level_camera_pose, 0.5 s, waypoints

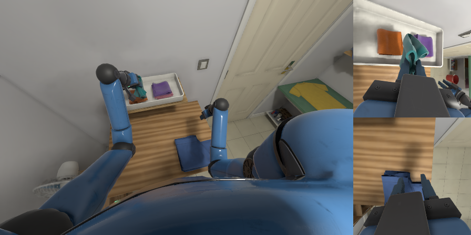R 198 687 458, -14 94 31, 91 0 42, 45. L -214 447 504, 16 77 61, 95 -30 12, 18. Base. Camera 1749, 0 84 55, 100 0 0
R550672365486594531591500542045 L447612376516577561595470512018 B500500500

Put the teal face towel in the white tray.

L443615393533585541588457517016
